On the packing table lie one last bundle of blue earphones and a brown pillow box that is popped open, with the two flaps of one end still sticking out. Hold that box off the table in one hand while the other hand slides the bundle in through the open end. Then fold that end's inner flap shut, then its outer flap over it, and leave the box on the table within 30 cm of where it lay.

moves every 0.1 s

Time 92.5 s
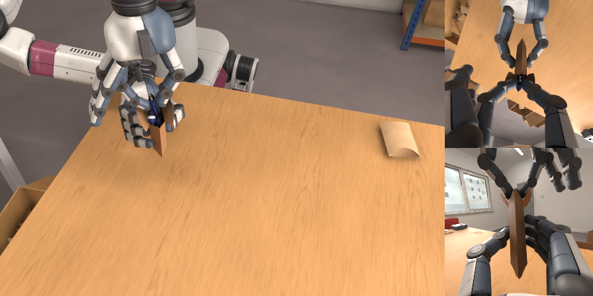C548 R473625378527475407404500473020t500479646i523517647m500517646r477517647e381617440 L474606373502600492596500528005t500513645i523418643m500491646r477413641e544553412

hold
hold
Lt500497499m500503499
Lt500501500m500501500
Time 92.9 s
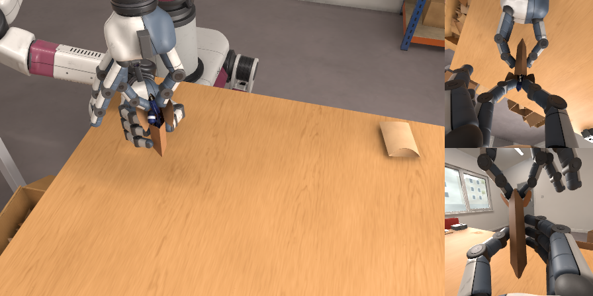C548 R473625378527475407404500473020t500479646i523517647m500517646r477517647e381617440 L474606373502600492596500528006t500513645i523418643m500490647r477413641e544553412

Lt500502500m500498500
Rt500507497m500498500 Lt500503500m500497500
Lt500504500m500496500
Lt500508500i500494497m500491500r500496497
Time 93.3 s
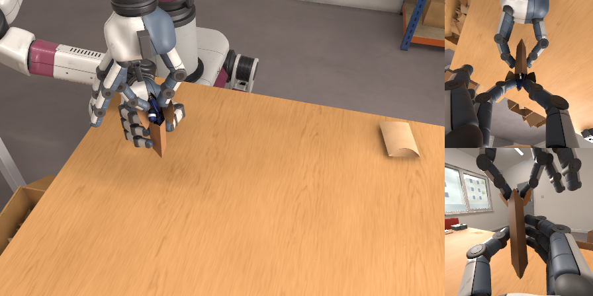C548 R473625378527474407404500473021t500479645i523517647m500518647r477517647e381617440 L474606373502600492596500528012t500517645i523418643m500487647r477413641e544553412

Lt500511500i500487493m500487500r500490493
Li500485490m500487500r500490493
Lt500508500i500487491m500487500r500489492
Lt500508501i500494495m500487501r500492494
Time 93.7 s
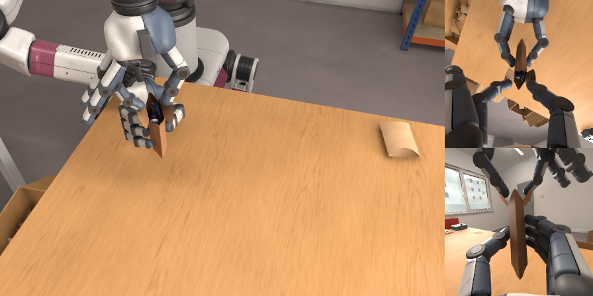C548 R472625378526474407404500473021t500479645i523517647m500518647r477517647e381617440 L474606373502600491596500528025t500523644i523403634m500480645r477402633e544553412

Lt500508501m500487502
Lt500508501i500496496m500487502r500497497
Lt500508501m500489502
Lt500508502i500497497m500489503r500497497
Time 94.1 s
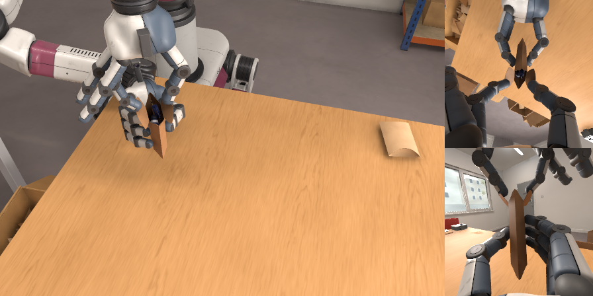C548 R472625378526474407404500473021t500479645i523517646m500517647r477517647e381617441 L474605373502600491596500528030t500525644i523399630m500477645r477401632e544553412

L500502500t500509502m500488503
L500500500t500502501i500499500m500497502r500497497
L500497499t500496500i500504504m500507499r500501500
L501492497t500493499i500506505m500512498r500503503e497501498
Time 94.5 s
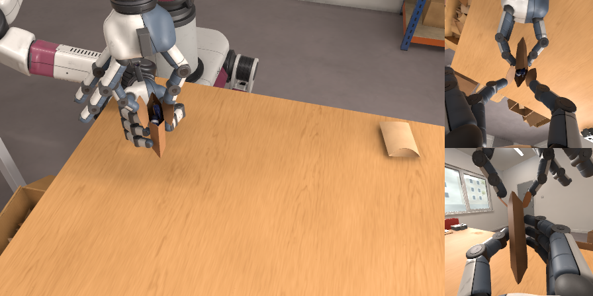C548 R473625378527474407404500473021t500479645i523516646m500518647r477517647e382617440 L474604372502600492596500528034t500526645i523399630m500475646r477403634e543552412

L501489496i500506505m500510498r500504504
L501489495t500502501i500497497m500497501r500496497
L501488496t500504501
L501488496r500496497
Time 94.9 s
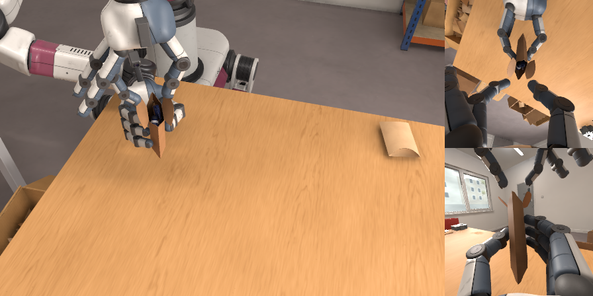C548 R473625378527474407404500473021t500479645i523516646m500518647r477517647e381617440 L474599370502600492596500528032t500526645i523399630m500476646r477402633e543552412

L501491497t500502500r500496497
L500495498r500496496
hold
L500500500r500496497
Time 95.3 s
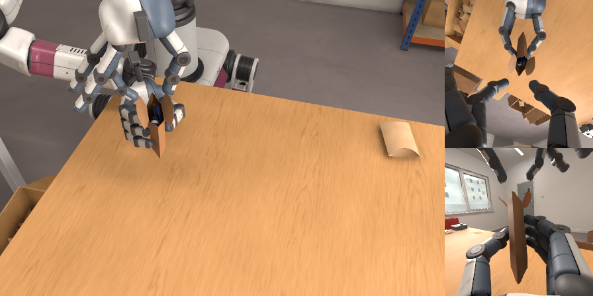C548 R473625378527474407404500473021t500479645i523516646m500518647r477517647e381617440 L474598370502600492596500528034t500527645i523397629m500475647r477401632e542551413

hold
L501501499501498500500t500508500m500492500
L501501498503495501500t500517500m500483500r500499499
L501502496504492503500t500524500m500476500
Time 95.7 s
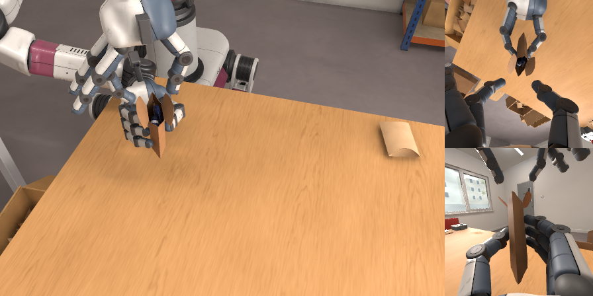C548 R473625378527474407404500473021t500479645i523516646m500518647r477517647e381617440 L475598369502600494595500532053t500535645i523397629m500465647r477397629e542551412

Ri500496498m500496499r500496498 L501503495505488503500t500526500m500473500
L502503494506486504500t500530500m500472500
L502503494506486504500t500527500m500473499
L503503494506486504500t500520500
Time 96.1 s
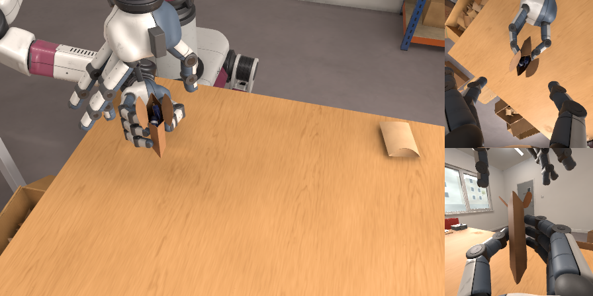C548 R473625378527474407404500473021t500479645i523517646m500518647r477517647e381617440 L475599367496600503586502550118t500567646i523397629m500432647r477398629e541552411

L502504495506486504500
L502504494506486504500e500508496
L502503494506486503500t500504499
L502503494506486503500t500502499
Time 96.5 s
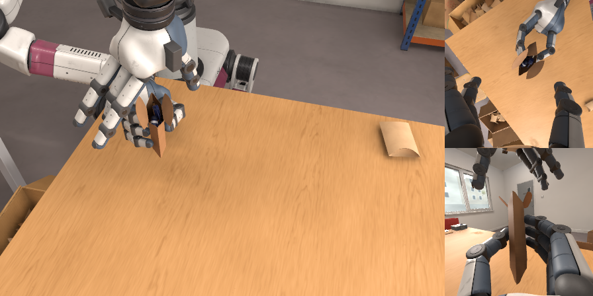C548 R473625378527474407404500473021t500479645i523517646m500518647r477517647e381617440 L476601365490599511574500567126t500575646i523397629m500426646r477398629e541555410

L502503495506486504500t500502499
L503503495506486504500
L503503494506486504500
L502504495506486504500
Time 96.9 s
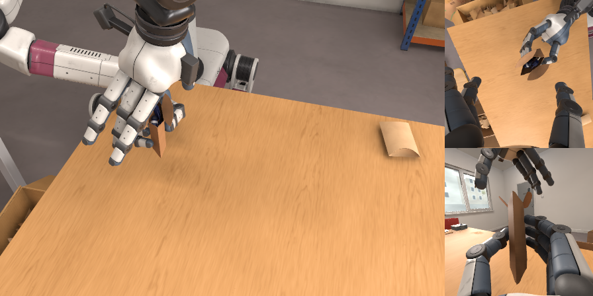C548 R473625378527474407404500472021t500479645i523517646m500518647r477517647e382617440 L477602362482597517558497581126t500575645i523397629m500426646r477398629e541557410

L502504495506486504500
L502503495506486504500
L502503494506486504500
L503504494506486504500e505509499
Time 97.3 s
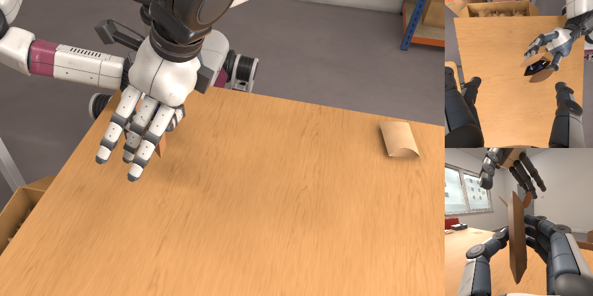C548 R473625378527474407404500473021t500479645i523517646m500518647r477517647e382617440 L477603360472594521541492591126t500576645i523397629m500426646r477398629e543559409

L503504495506486504500e506509499
L503504495506486503500e506508500
L502503495506486503500e505506500
L502503495506486504500
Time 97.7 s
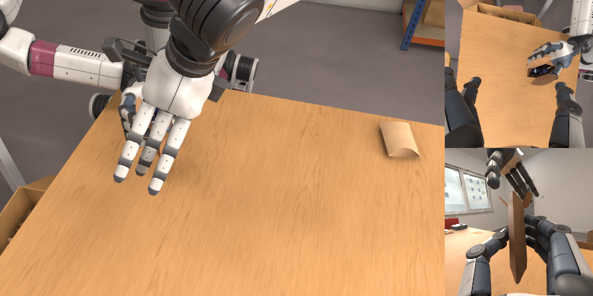C548 R472625378527474407404500473021t500479645i523517646m500518647r477517647e381617440 L478605358463590523522485596126t500576645i523397629m500426646r477398629e545562409

L503503495506486504500
L502503495506486504500
L502504494506486504500
L503504495506486504500
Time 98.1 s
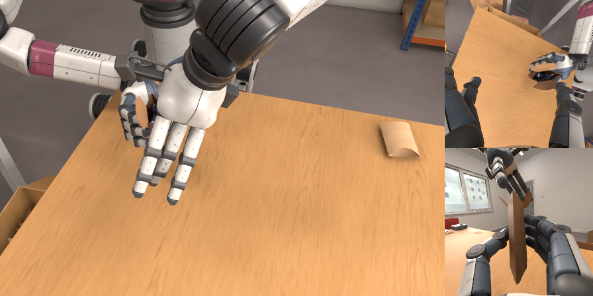C548 R473625378527474407404500472021t500479645i523517646m500518647r477517647e381617440 L479606356454586522502476597126t500576645i523397629m500426646r477398629e548564410

L503503495506486504500
L502503496505487503500
L501503497504489503500
L500505499503493502500
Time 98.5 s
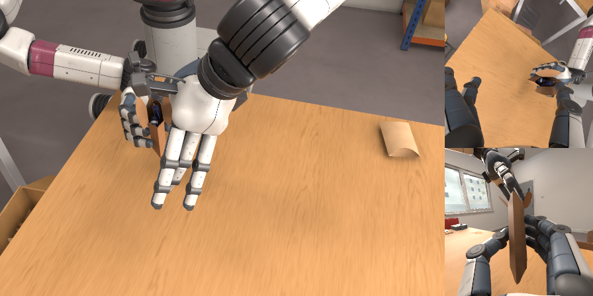C548 R473625378527474407404500472021t500479645i523517646m500518647r477517647e381617440 L479607354446582519487469594126t500576645i523397629m500426646r477398629e551566411

L498510502502498500500
Rt500506499i500497499 L497514503501500498500
L497514504500501498500
L498512504500501498500
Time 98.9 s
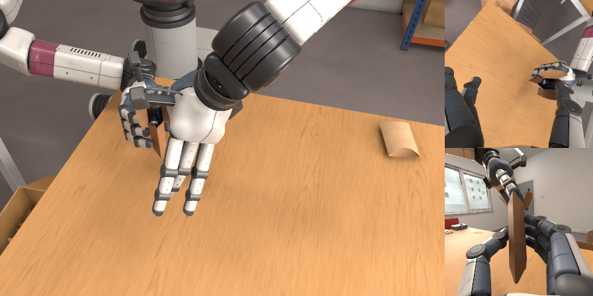C548 R473625378527474407404500472021t500479645i523517646m500518647r477517646e382617440 L478613356448583520486468594126t500576645i523397629m500426646r477398629e552567411

L498510504
L498509503
L499508502
L499506502
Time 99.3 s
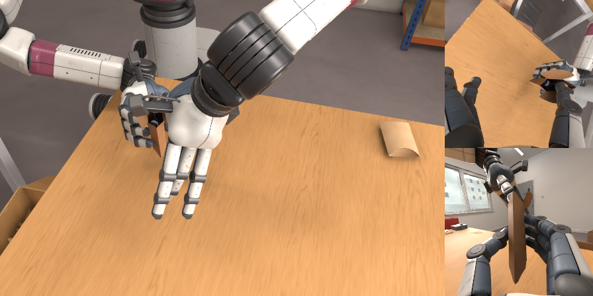C548 R473625378527474407404500472021t500479645i523517646m500518647r477517646e381617440 L478616357449583521486468594126t500576645i523397629m500426646r477398629e552568411

hold
L501498499500499502500
L504491497499498504500
L507486496498497508500e513506506
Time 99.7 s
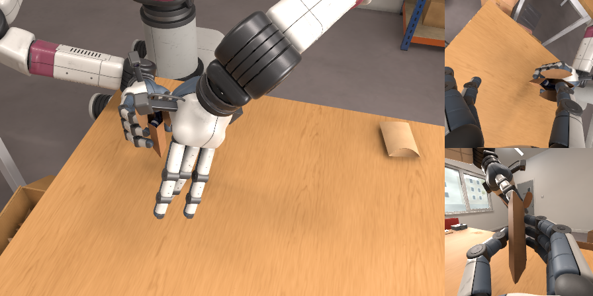C548 R473625378527474407404500472021t500479645i523517646m500518647r477517646e381617440 L478614356445581519485468594126t500576645i523397629m500426646r477398629e553568411

L511484497498497511500
L515490499498496514500
L517495501497495516500
L519499502497494518500
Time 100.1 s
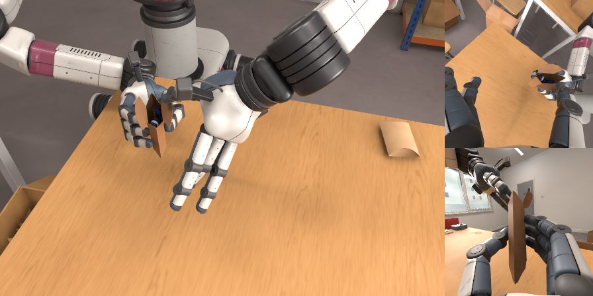C548 R472625378527474407404500472021t500479645i523517646m500518647r477517646e381616441 L484610356428568512486469594126t500576645i523397629m500426646r477398629e563573417

L520501503497494518500
L516501503498495514500
L508500501
hold
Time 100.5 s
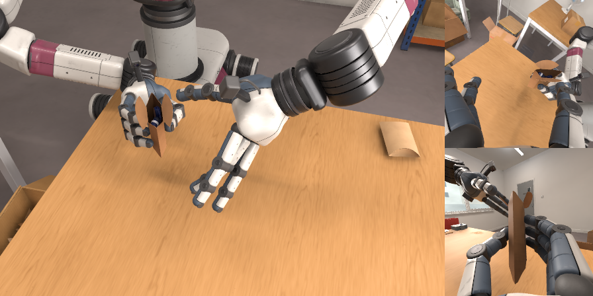C548 R473625378527474407404500472021t500479645i523517646m500518647r477517646e381616441 L489610356418556507486468594126t500576645i523397629m500426646r477398629e573579423

hold
hold
Rt500507497r500497499 L499508499502502495500
L497515498504504491500
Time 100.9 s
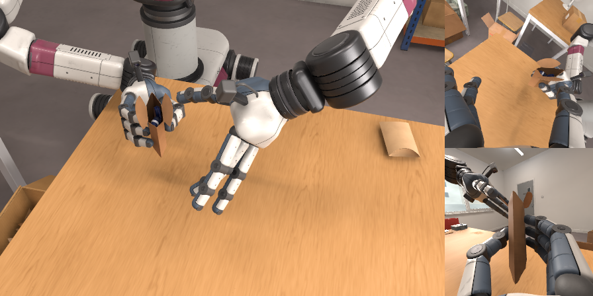C548 R473625378527474407404500473021t500479645i523517646m500518647r477517646e382616441 L489612356420560509486467593126t500576645i523397629m500426646r477398629e572578422

L493516499504504491500
L491512500502503494500
L488505500501502494500
L485499497501502494500
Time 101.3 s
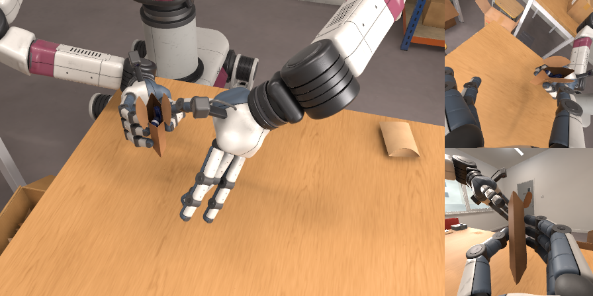C548 R473625378526474407404500473021t500479645i523517646m500518647r477517646e382616441 L485616356427567515487465593126t500576645i523397629m500426646r477398629e566577418

L484496496500502493500
L484497496501503493500
L486499498501503493500
L488502498501502494500
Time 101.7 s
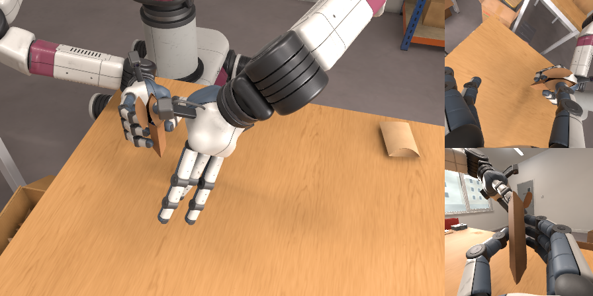C548 R472625378526474407404500473020t500479645i523517646m500518647r477517646e382616441 L479616355435574518487466593126t500576645i523397629m500426646r477398629e558573413

L492505500501502495500
L494506501500502495500e493501496
L496505502500501497500
L498501501500500498500
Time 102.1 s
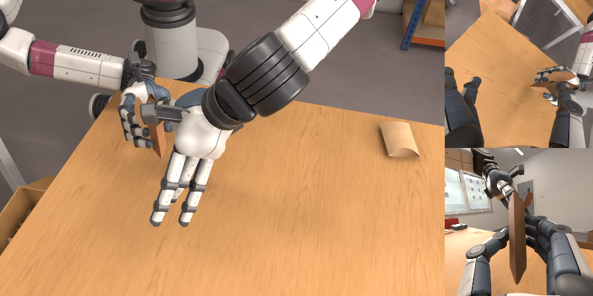C548 R472625378526474407404500473020t500480645i523517646m500518647r477517647e381617441 L477618355439577520487465593126t500577644i523397629m500426646r477398629e554572411

Rt500507498m500495498 L499492497501501495500t500498501
L497484493501503492500
L490482492501504490500
L486485493501503491500
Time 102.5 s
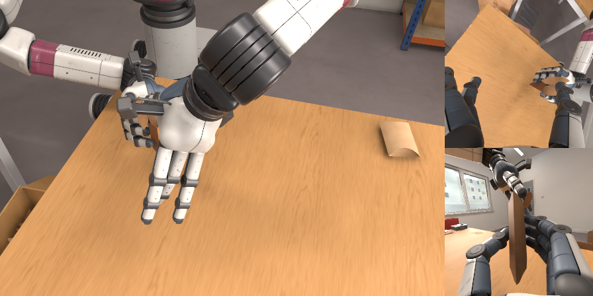C548 R473625378527474407404500472020t500480645i523517646m500518646r477517647e382617440 L474612353449583524487465593126t500575645i523397629m500426646r477398629e546568408

L489492496500502494500
hold
L500500500500500500500
hold
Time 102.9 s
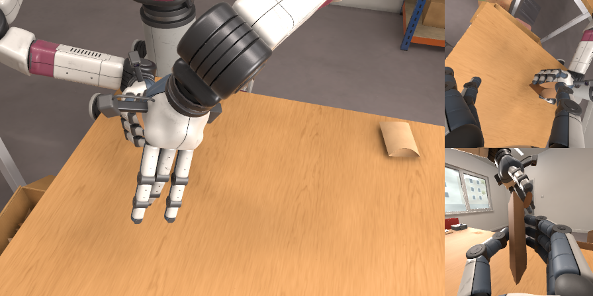C548 R473625378526474407404500473020t500480645i523517646m500518646r477517647e381617440 L473611352452584524487466593126t500575645i523397629m500426646r477398629e541566406

L498500499500500500500
L490500499500501497500
L482501499501502493500
L480506500501503493500
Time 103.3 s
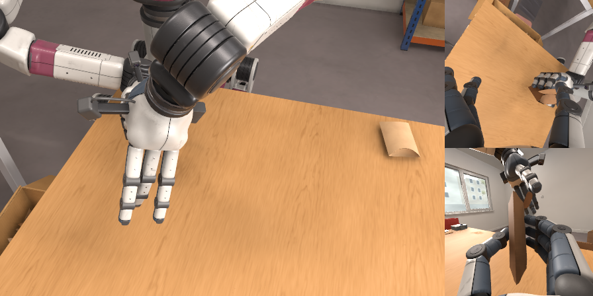C548 R473625378527474407404500473020t500480645i523517646m500518646r477517647e382617440 L468611352458587526487466593126t500575645i523397629m500426646r477398629e535565405

L484511502501502495500
L492515504
L499514505500500499500
L507506503
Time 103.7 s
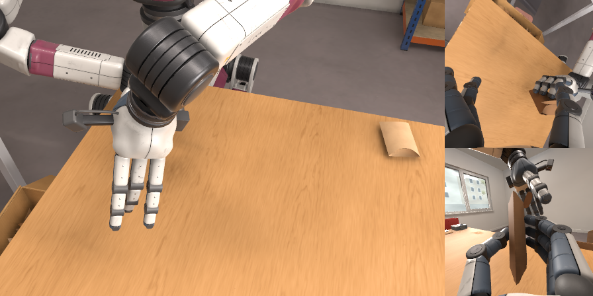C548 R472625378527474407404500473020t500480645i523517646m500518646r477517647e381617440 L465617354462588527487466593126t500575645i523397629m500426646r477398629e531565404

L513498501
L516494500500500501500
Ri500497500 L516493501500500502500
L515496501500499502500t500501500e515503504
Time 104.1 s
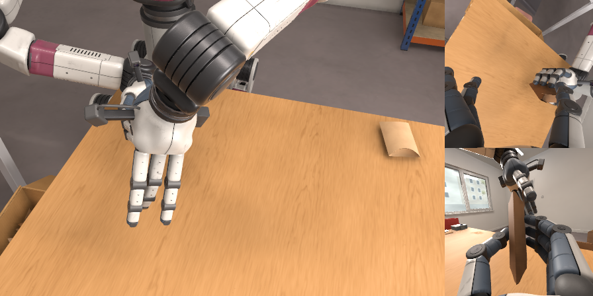C548 R473625378527474407404500472020t500480645i523518647m500518646r477517647e381617440 L471614354460588527487466593126t500575645i523397629m500426646r477398629e536565405

L514499502499499502500
L512503503499499503500
L510505504500499504500
L507508504t500499500
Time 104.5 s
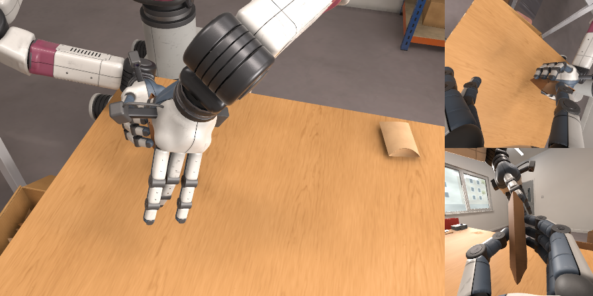C548 R473625378527474407404500472020t500480645i523517647m500518646r477517647e382616440 L476616355455586525487466593126t500576645i523397629m500426646r477398629e544567407

L504509504
L502506503
L502501500499500500500
L506487495499499503500
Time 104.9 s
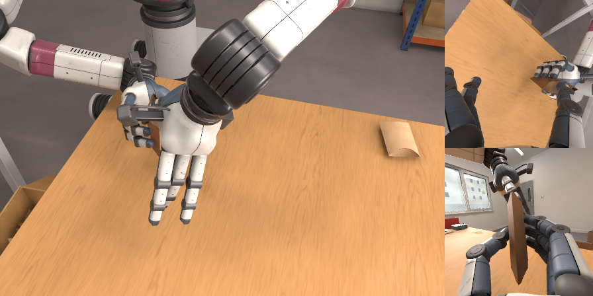C548 R473625378527474407404500472020t500480645i523517647m500518646r477517647e382617440 L477617355455585525487465593126t500577644i523397629m500426646r477398629e546568408

L510475492498498506500
L508478494498498505500
L503491498
hold
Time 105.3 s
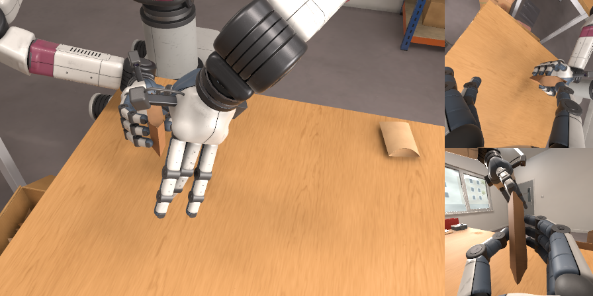C548 R472625378526474407404500473020t500480645i523517647m500518646r477517646e381616441 L480610353449583523487466593126t500576645i523397629m500426646r477398629e548566409

hold
hold
hold
hold
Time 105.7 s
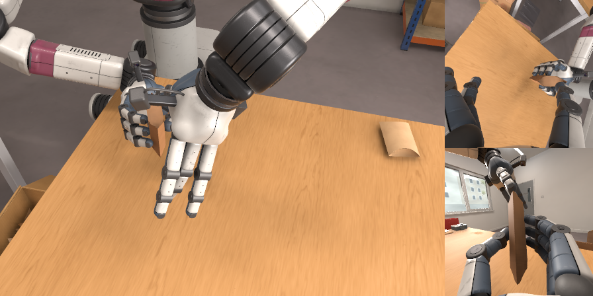C548 R472625378527474407404500473020t500480645i523517647m500518646r477517646e382616440 L480610353449583523487466593126t500576645i523397629m500426646r477398629e548566409

L507500502
R500500500500499501500 L515500506
R500502499500497504500 L523500509
R499504498501494507500 L527500511e523505512
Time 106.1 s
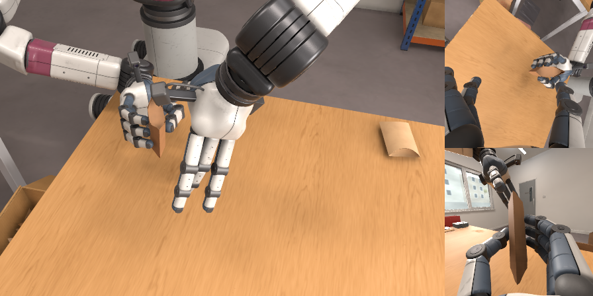C548 R473626377530476408405497470020t500480645i523517647m500518646r477517646e380615440 L487610356449583523487466593126t500576645i523397629m500426646r477398629e553566411

R499506497501491511500 L529500512
R498507496502489514500 L529500512
R498508496502488515500 L529501511
R498507496502487515500 L529501511
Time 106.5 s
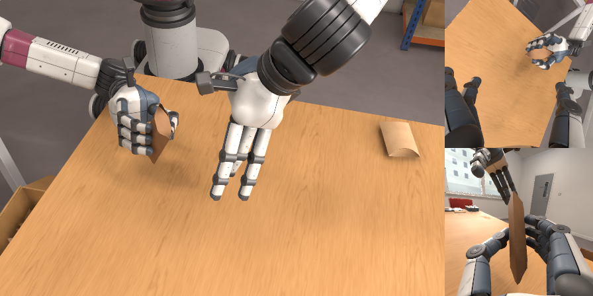C548 R472629376549486414413480455020t500480645i523517647m500518646r477517646e373606440 L499610360449583523487466593126t500576645i523397629m500426646r477398629e563568417

R499508497502487515500 L529500511
R499507497502488515500 L529499512
R499507496502488515500 L529500512
R499507495502488515500 L528500511
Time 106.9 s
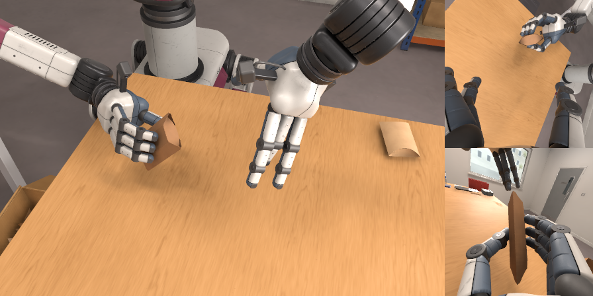C548 R472632375565501424429464439020t500480645i523517647m500518646r477517646e368595440 L512610365449583523487466593126t500576645i523397629m500426646r477398629e571569424

R499507495502487515500 L524500509
R499507496502487515500 L518500507
R499507496502488516500 L510500504
R500507496502488516500
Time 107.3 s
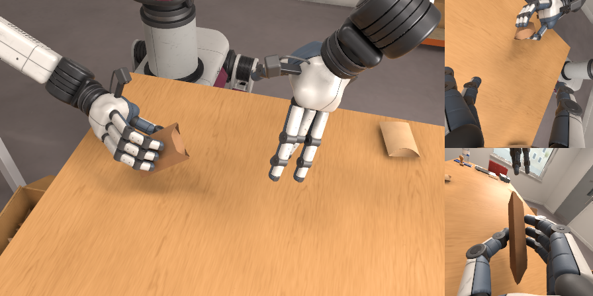C548 R472636373575519437451452427020t500480645i523517647m500518646r477517646e367585440 L518610367449583523487466593126t500576645i523397629m500426646r477398629e575571428

R500506495502488515500 L500500500
R500507496502488515500
R500507496501487515500
R501507496502487515500
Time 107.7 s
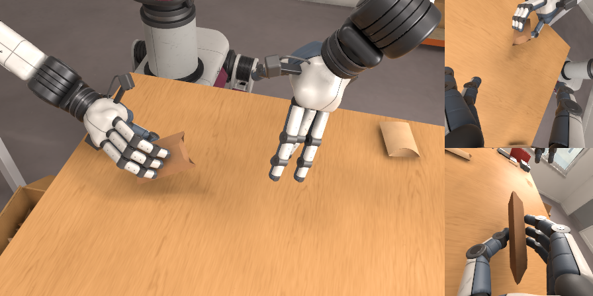C548 R473639372580537452476446419020t500480645i523517647m500518646r477517646e367582440 L518610367449583523487466593126t500576645i523397629m500426646r477398629e575571428

R499507496502488515500
R500507496502488515500
R501507496502488515500
R501509496502488515500
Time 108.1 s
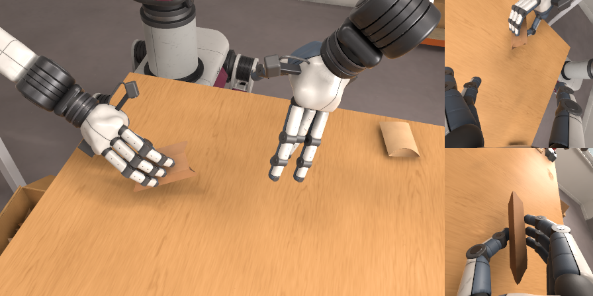C548 R473643370576556467503447415020t500480645i523517647m500518646r477517646e369587439 L518610367450583523487466593126t500576645i523397629m500426646r477398629e575571428

R501511496501488515500
R501514497501488514500
R501516498501492510500
R501517499501496506500
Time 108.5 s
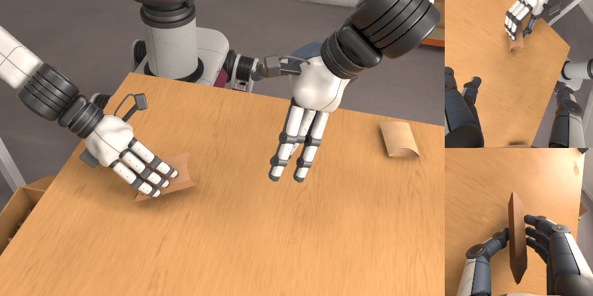C548 R473649369570569479523451416020t500480645i523517647m500518646r477517646e377589437 L518610367450583523487466593126t500576645i523397629m500426646r477398629e575571428

R500516500
R500514500
R500512500
R500509499
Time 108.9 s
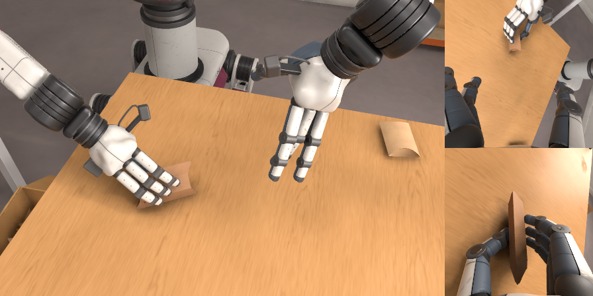C548 R473655369569570480525451416020t500480645i523517647m500518646r477517646e379592436 L518610367449583523487466593126t500576645i523397629m500426646r477398629e575571428

hold
R500502500
hold
hold
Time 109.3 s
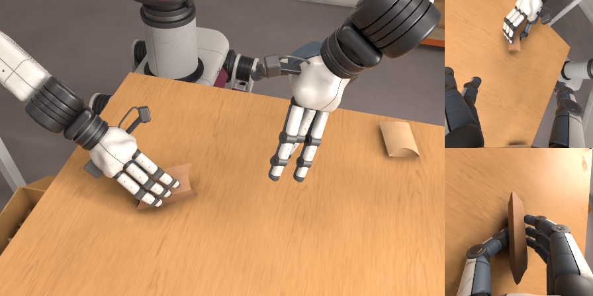C548 R473655369569570480525451416020t500480645i523517647m500518646r477517646e379593436 L518610367449583523487466593126t500576645i523397629m500426646r477398629e575571428

R500501500t500505499i500497499m500496499r500498499
Rt500501500i500499500m500499500r500499500
Rt500499500i500501500m500501500r500501500
Rt500498500i500503500m500502500r500502500
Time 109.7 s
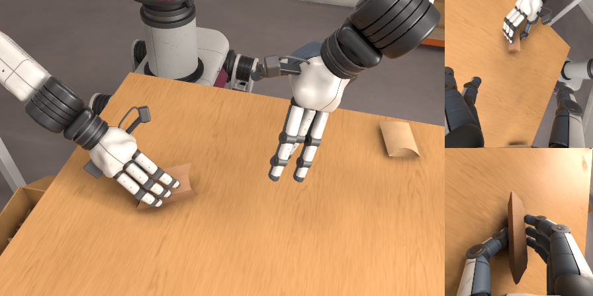C548 R473655369569570480525451416023t500479645i523518647m500519647r477518647e379593436 L518610367449583523487466593126t500576645i523397629m500426646r477398629e575571428

Rt500497500i500504500m500503500r500504500
Rt500495500i500505500m500504500r500505500
Rt500486500i500513500m500512500r500513500
Rt500479500i500515500m500514500r500515500
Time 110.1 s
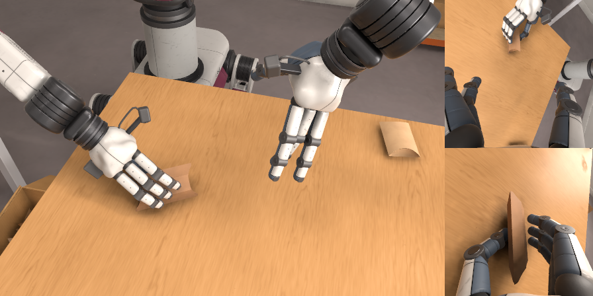C548 R473655369569569480524451416033t500475644i523526647m500526647r477526647e379593436 L518610367449583523487466593126t500576645i523397629m500426646r477398629e575571428

Rt500477500m500512500
Rt500478500
Rt500479500
Rt500480500
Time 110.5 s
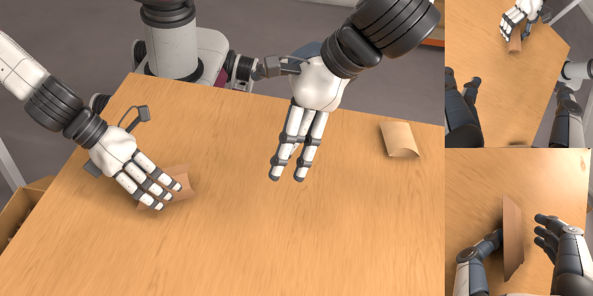C548 R473654369569569479524451416051t500466643i523535647m500535647r477535647e379593436 L518610367449583523487466593126t500576645i523397629m500426646r477398629e575571428

Rt500480500
R500504500t500480501
R501503499t500480501
R499503501t500480501
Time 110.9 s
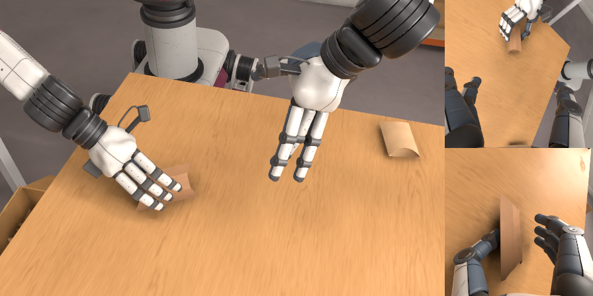C548 R473654368569569480524451416055t500462643i523535647m500535647r477535647e380593436 L518610367449583523487466593126t500576645i523397629m500426646r477398629e575571428

R498504504t500481501
R495504507t500482501
R494504509t500483501
R493504510t500484501
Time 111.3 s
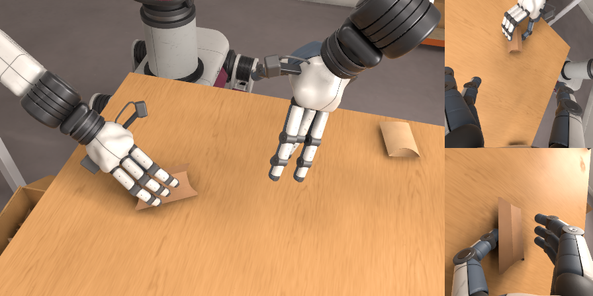C548 R471653371569569479524451416058t500459644i523535647m500535647r477535647e377591437 L518610367449583523487466593126t500576645i523397629m500426646r477398629e575571428

R493503511t500485501
R489498513t500486501
R485492516t500488501
R481482517t500491500
